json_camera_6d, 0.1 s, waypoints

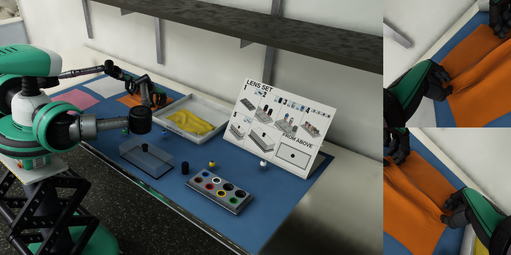R -196 -128 1799, -1 80 60, 52 -51 68, 17, tips 15 31 124, 21 62 125, 4 64 125, -13 61 122, -28 62 109. L -336 -202 1912, 7 81 58, -78 41 -47, 12, tips 16 -35 122, 21 -61 124, 4 -65 124, -13 -61 122, -28 -62 109. Base. Camera 906, 0 -83 -55
{"right": {"position": [-0.196, -0.128, 1.799], "rotation": [-0.853, -0.318, 0.413, 0.521, -0.510, 0.685], "gripper": 0.017, "thumb": [0.015, 0.031, 0.124], "index": [0.021, 0.062, 0.125], "middle": [0.004, 0.064, 0.125], "ring": [-0.013, 0.061, 0.122], "little": [-0.028, 0.062, 0.109]}, "left": {"position": [-0.336, -0.202, 1.912], "rotation": [0.622, 0.420, -0.661, -0.779, 0.411, -0.472], "gripper": 0.012, "thumb": [0.016, -0.035, 0.122], "index": [0.021, -0.061, 0.124], "middle": [0.004, -0.065, 0.124], "ring": [-0.013, -0.061, 0.122], "little": [-0.028, -0.062, 0.109]}, "base": [0.000, 0.000, 0.000]}

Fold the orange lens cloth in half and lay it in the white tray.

{"right": {"position": [-0.192, -0.131, 1.802], "rotation": [-0.853, -0.321, 0.411, 0.521, -0.508, 0.686], "gripper": 0.007, "thumb": [0.015, 0.036, 0.125], "index": [0.021, 0.058, 0.125], "middle": [0.004, 0.058, 0.125], "ring": [-0.013, 0.054, 0.122], "little": [-0.027, 0.057, 0.109]}, "left": {"position": [-0.332, -0.204, 1.915], "rotation": [0.622, 0.421, -0.660, -0.780, 0.412, -0.472], "gripper": 0.009, "thumb": [0.016, -0.038, 0.122], "index": [0.021, -0.060, 0.124], "middle": [0.004, -0.063, 0.124], "ring": [-0.013, -0.061, 0.122], "little": [-0.028, -0.061, 0.109]}, "base": [0.000, 0.000, 0.000]}
